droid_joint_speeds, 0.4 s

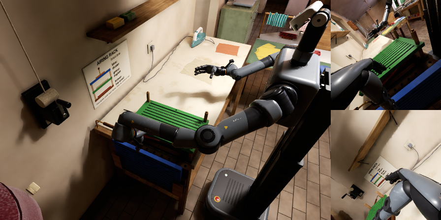R joints -10 71 -30 120 51 23 89, 504 -208 1113, 26 97 0, 97 -26 0, 96, tips 17 -13 122, 29 106 124, 6 107 124, -18 107 121. L joints 45 59 -33 55 110 -92 -94, 577 407 1034, -1 -9 -100, 2 100 -9, 96, tips 17 13 122, 29 -106 123, 6 -107 125, -18 -107 121. Torso joints 811. Base. Camera 169 935 1885, 35 -64 -69, -88 -48 0

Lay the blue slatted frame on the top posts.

[0.00, 0.00, 0.00, 0.00, 0.00, 0.00, 0.00, 0.00, 0.000, 0.000, 0.000, 0.000, 0.000, 0.000, 0.000, 0.000, 0.000, 0.000, 0.000, 0.000, -0.02, -0.07, -0.01, -0.07, -0.04, 0.04, -0.06, 0.19, -0.002, -0.032, 0.004, -0.003, 0.035, 0.003, 0.000, 0.033, 0.001, 0.003, 0.039, 0.000, 0.000, 0.000, 0.000, 0.000]
